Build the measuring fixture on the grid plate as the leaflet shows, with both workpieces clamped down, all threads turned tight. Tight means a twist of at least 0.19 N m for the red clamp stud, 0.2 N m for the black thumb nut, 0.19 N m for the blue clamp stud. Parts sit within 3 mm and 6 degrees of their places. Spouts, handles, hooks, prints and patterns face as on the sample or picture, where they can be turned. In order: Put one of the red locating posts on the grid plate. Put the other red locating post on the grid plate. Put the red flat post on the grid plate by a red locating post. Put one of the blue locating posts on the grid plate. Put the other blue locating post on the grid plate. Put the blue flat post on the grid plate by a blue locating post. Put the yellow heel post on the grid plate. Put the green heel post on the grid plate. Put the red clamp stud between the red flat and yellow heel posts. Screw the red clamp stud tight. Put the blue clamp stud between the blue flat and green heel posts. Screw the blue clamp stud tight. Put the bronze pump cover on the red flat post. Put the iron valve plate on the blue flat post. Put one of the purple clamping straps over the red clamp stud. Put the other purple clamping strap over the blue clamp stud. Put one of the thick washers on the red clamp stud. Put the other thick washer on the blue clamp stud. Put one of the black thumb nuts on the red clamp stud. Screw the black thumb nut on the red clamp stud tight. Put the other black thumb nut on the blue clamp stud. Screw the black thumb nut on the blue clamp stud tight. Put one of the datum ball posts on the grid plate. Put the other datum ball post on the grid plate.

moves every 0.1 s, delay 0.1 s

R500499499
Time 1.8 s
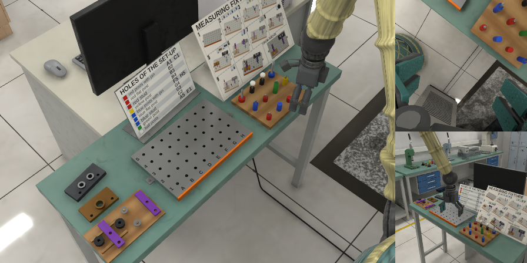C553 R566752472500600500543500590112e566589415

B500500494
B500500479
R501500500 B500500461
R503500500 B500500451
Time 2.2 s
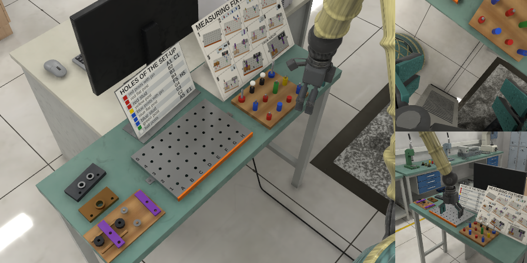C553 R574752472500600500547500588112e570589415

R503500500 B500500451
B500500461
B500500479
hold
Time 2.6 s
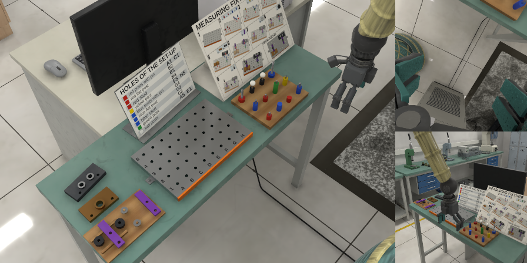C553 R601753472500600500558500581112e590589416

R496498499
R497499499
hold
hold
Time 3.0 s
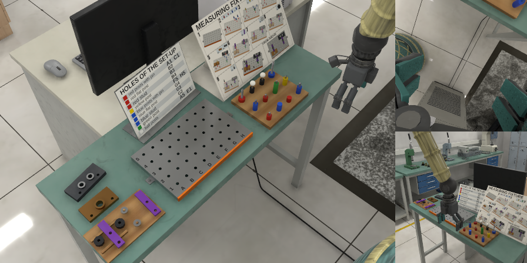C553 R600752472500600500558500581112e591589416

hold
hold
hold
hold
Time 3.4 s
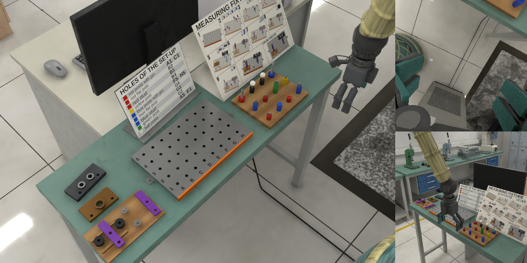C553 R600752472500600500558500581112e591589416

R493503502500501500460
R483507506500502500460
R470513511500502500460
R460518514500503500460
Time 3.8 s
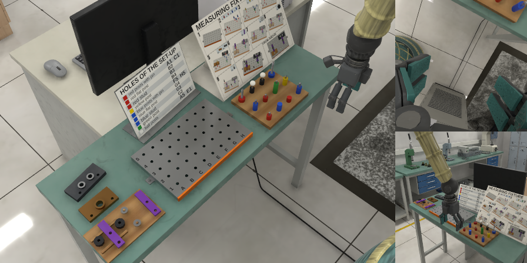C553 R595755474500600500560500580086e588591417

R456520516500504500460
R454521516500505500472
R453521516501505500500
R453521516501504501500e464524511
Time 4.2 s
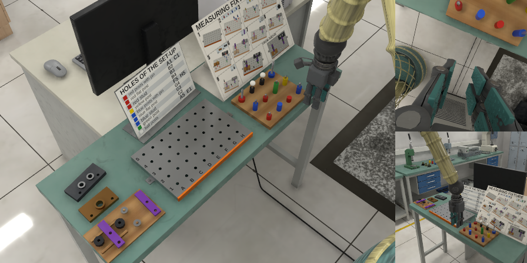C553 R575764481501600500564500576030e573599424

R453521517501504501500e465526510
R455522516500504501500e467527509
R459522515500504501500e470526508
R466520512501503500500e477523507
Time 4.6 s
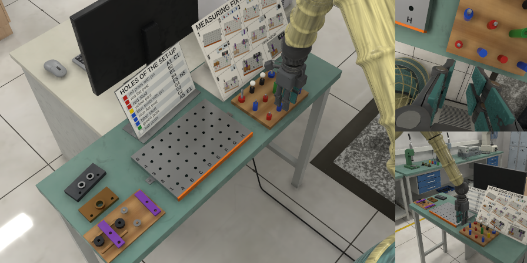C553 R555774489500600499569500572030e556611428

R480517507501502500500e487517506
R492512503e496511506
R498506500e501505504
R501501499500500501500e502501502
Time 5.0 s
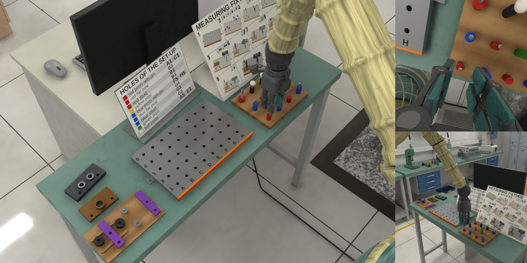C553 R547781492501600500571499571030e549619431

Re502500501
hold
hold
hold
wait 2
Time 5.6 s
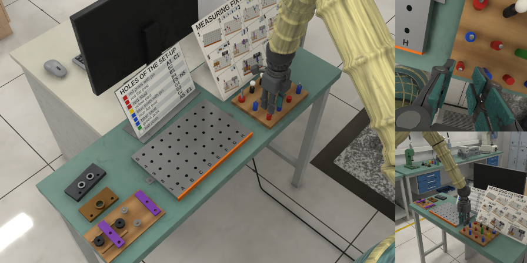C553 R547781492500600500571500571030e549620431

hold
R499504499
R498510498501500500500
R498517499
R499521500
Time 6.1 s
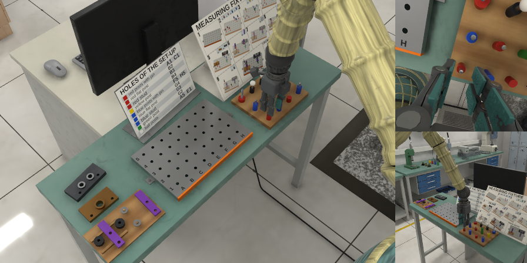C553 R547784492500600501571499571030e549621432

R500523499
R500521499
R500516499
R499509499
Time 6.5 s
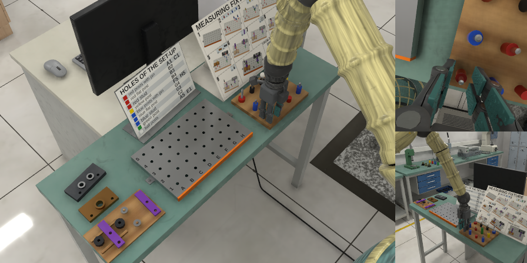C553 R547794492500600501571500571030e549628437

R500503499
hold
R500499500
R499499500500500500470
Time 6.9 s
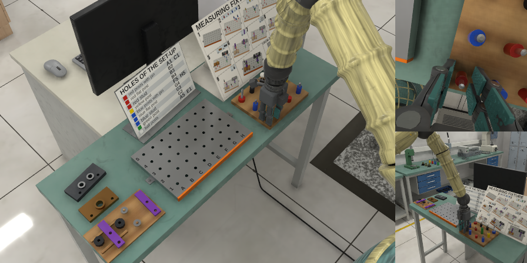C553 R547795492500600501571499571030e549630438

hold
R500500499
hold
R500498499
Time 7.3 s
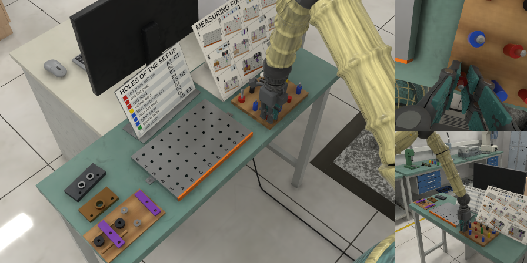C553 R547795492500600501571500571013e549630438

R500492500
R499485499
R494481494
R486480488
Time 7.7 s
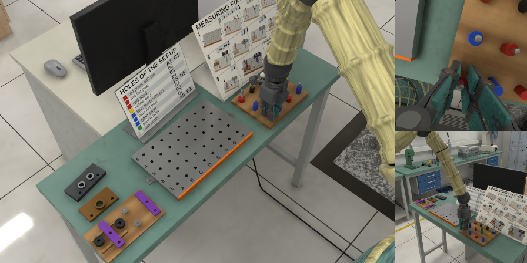C553 R546791491500600501571500571013e549628436

R475485478
R466490471
R461493467e469492474
R461495466e468494473
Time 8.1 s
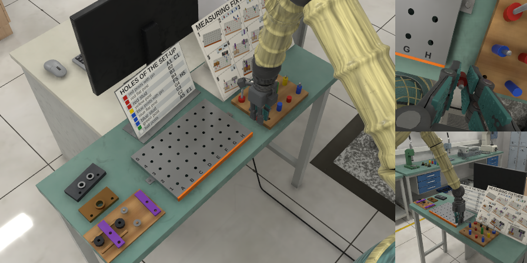C553 R534786481500600501571499571013e542621428

R462497466
R461498467
R461499467
R461499467
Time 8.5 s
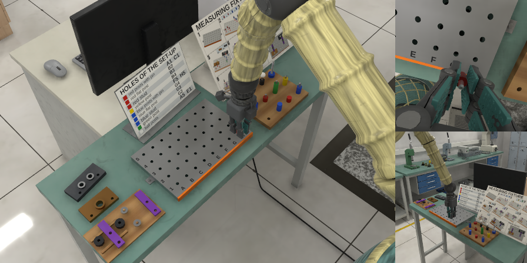C553 R517784467500600501571499571013e528619416

R461499467
R461499466
R462499467
R462500467e473503467
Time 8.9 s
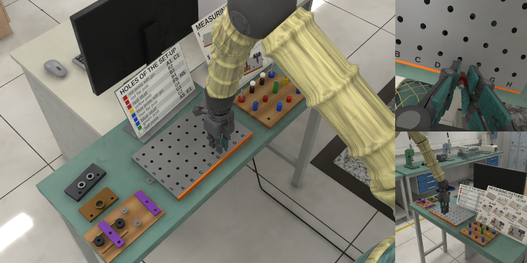C553 R499784452500600501571499571013e517619404

R461501467
R461501467
R462501468
R463502469
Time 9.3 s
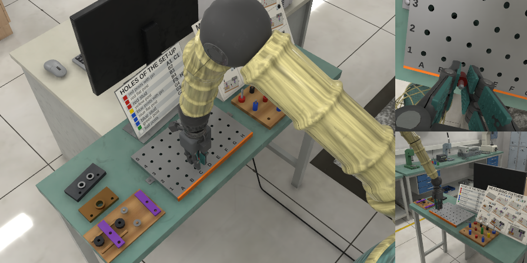C553 R482785438500600501571499571013e505620389

R470504474
R477506480
R488508489
R496509496
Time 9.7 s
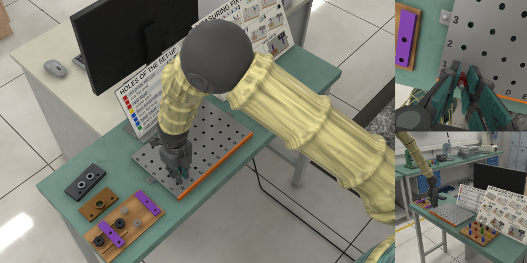C553 R470787428500600501571499571013e497623378

R500506500
hold
hold
hold
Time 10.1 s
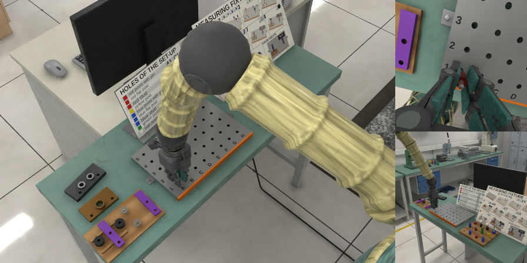C553 R470789427500600501571500571013e496625378

R499503500500499500500
R498506500
R498508500
R499507500
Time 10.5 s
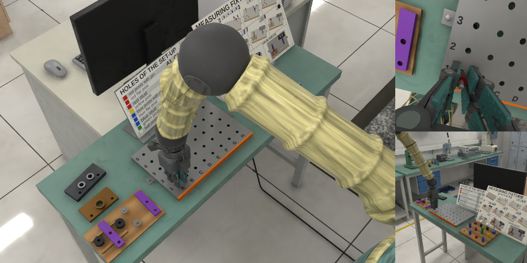C553 R469791427500600501570500571013e496626379

R500509500
R500512500
R500510499
hold
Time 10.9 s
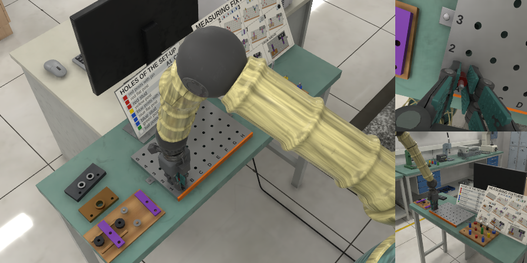C553 R469795427500600501570500571013e495629381

hold
R500502499
R500500499499500500513e498501497
Re498501497
R500499500
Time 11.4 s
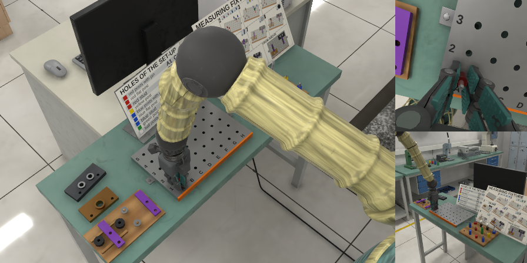C553 R469795427500600500570500571019e494629380

hold
R501498500
R500491500
R500481499
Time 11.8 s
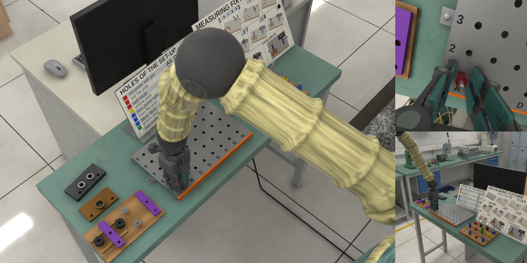C553 R469794427500600500570500571026e494629380

R500468499
R500461500
R500468500
R500479500
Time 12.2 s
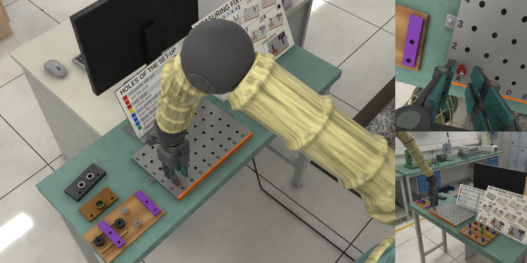C553 R469782427499600500570500571026e498620375

R499491500
hold
R500500500
hold
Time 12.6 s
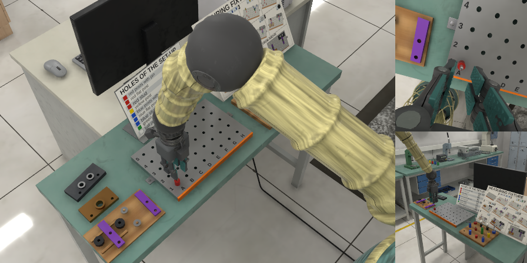C553 R469776427500600500570500571026e499617372

B500500499
B500500490
B500500473
R502500501 B500500455
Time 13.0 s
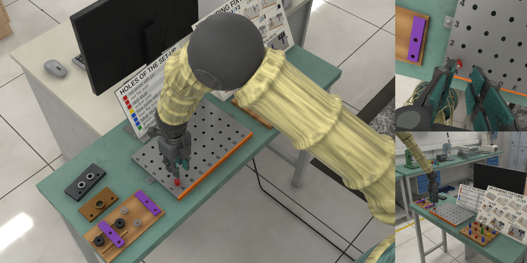C553 R472776430500600500572500570026e500617373

R503500502500500500500 B500500444
B500500441
B500500445
B500500455
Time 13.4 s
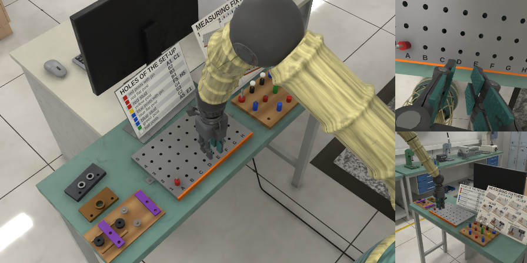C553 R500777447500600500582500557026e516617385

R499499499 B500500471
hold
R497500498
R497500498
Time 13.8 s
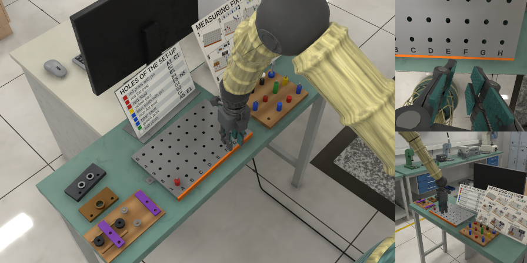C553 R512776452500600500586500551026e527617391

hold
hold
R505500507500499500500
R508499516500498500500
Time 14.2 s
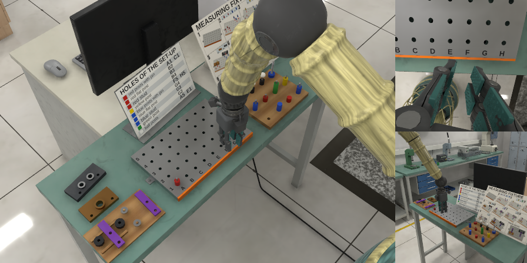C553 R511776452500600500586500551026e526617390

R515499528500497500500
R522499538500495500500
R525499545500495500500
R526499547500495500504e520509530
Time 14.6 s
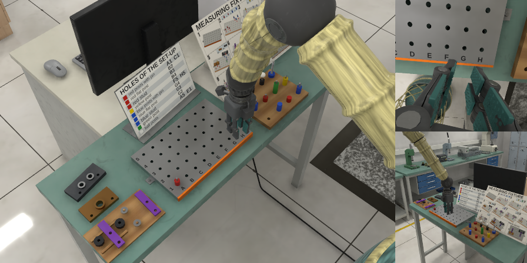C553 R519776465500600500583500556026e531618399

R525499545500494500500e520510529
R525499545501494500500e521510528
R526499546501494500500e522511528
R526499546501495500500e522513528
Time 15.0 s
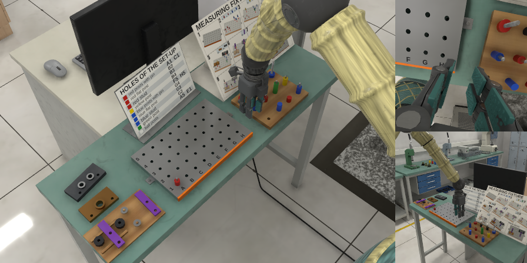C553 R530775486500600500578500563030e541622412

R526500546500495500500e523515528
R525501545500495500500e522516526
R522503539501495500500e519516523
R517504530501496500500e515514518
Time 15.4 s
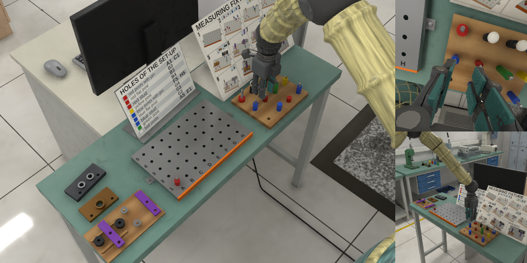C553 R542776506500600499572500569030e551629424

R509506517e508511511
R503508507e503509506
R500505501e500504502
hold
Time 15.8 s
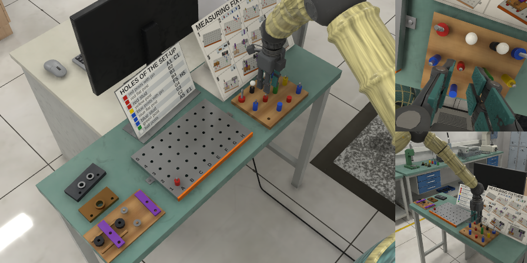C553 R545779513500600500570500571030e555635430

hold
hold
R499505499501499501500
R499511499
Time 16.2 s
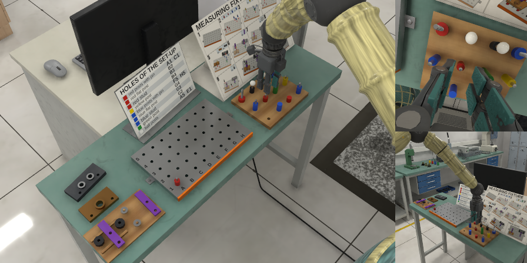C553 R545779513500600500570500571030e555635430

R500519499
R500524500
R500527499
R500526499
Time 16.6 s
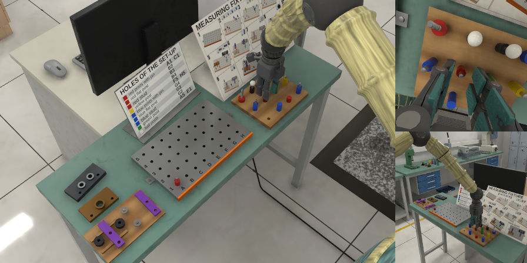C553 R545788513500600501570500572030e556640433

R500518500
R500510499
hold
R500500499
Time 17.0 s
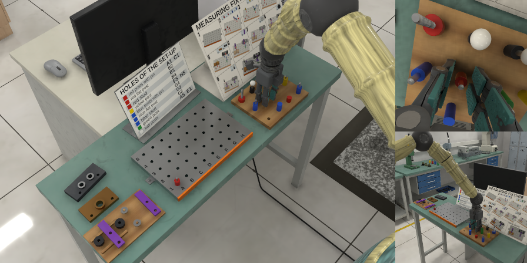C553 R545795512499600501570500572030e556646436

R500500500500500500470
R500500500
hold
hold
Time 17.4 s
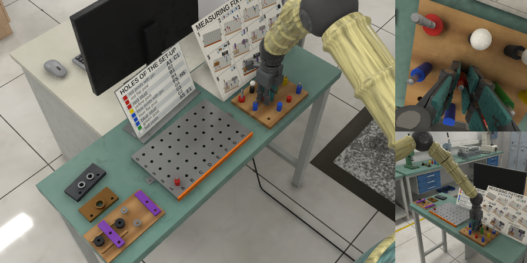C553 R545796513499600501570500572013e556646436

R500498499
R500491499e496495496
R500482500
R498469498
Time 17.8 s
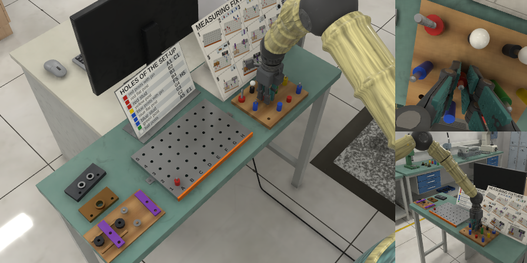C553 R545793513499600501570500572013e555645435

R495460495
R489462487
R481472477
R472483469
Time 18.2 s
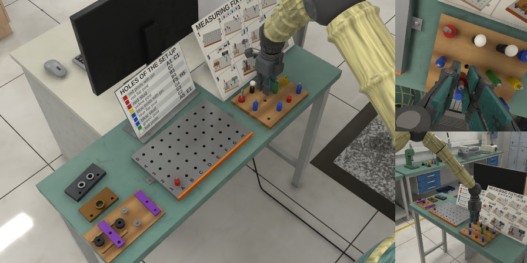C553 R542778509499600501570500572013e555633429

R467492463
R465498460e473490473
R467501461
R466503461
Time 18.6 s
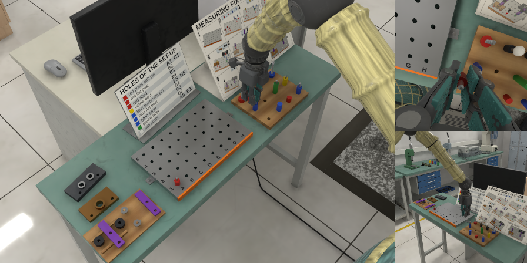C553 R528775493499600501570499572013e545626418

R466504461
R467506461
R466507461
R466507461e475501474
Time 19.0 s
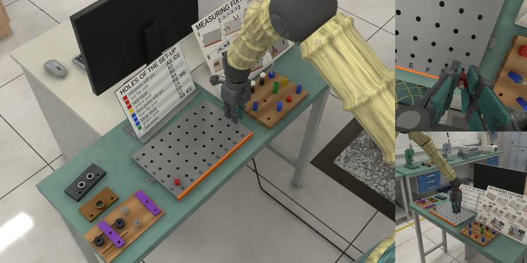C553 R513777476500600501570499571013e535624407

R467507461
R467508461
R467509461
R467510462e485503482
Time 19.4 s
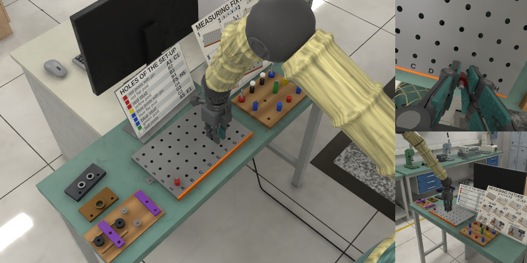C553 R498781459500600501570499571013e524624396

R468511463e491503489
R473511469e493504494
R479511476e495505498
R488511487e499506505
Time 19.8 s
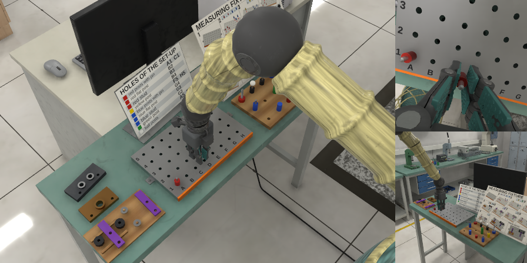C553 R485786444500600501570499572013e518626389

R496510495e502506509
R500505500e503503507
Re501501503
hold
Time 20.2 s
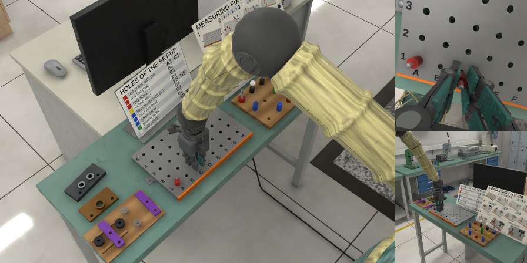C553 R483790442500600501570500571013e518628391

hold
R500503500
R501505500499500499500
R501506500
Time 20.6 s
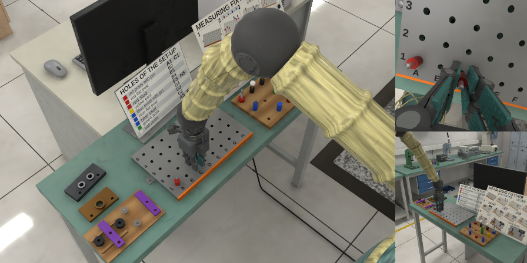C553 R483790442500600501570500572013e518629391

R500507500500500500500
R500511499
R500512499
R500509499
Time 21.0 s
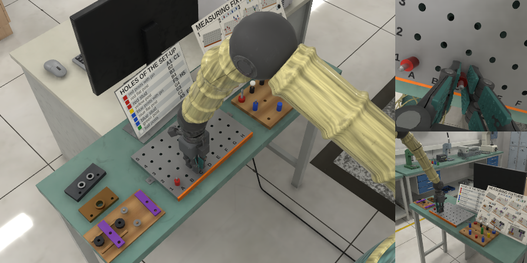C553 R483794442500600500570500571013e517632393

hold
R500503499
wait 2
R500501499
R500500499500500500513
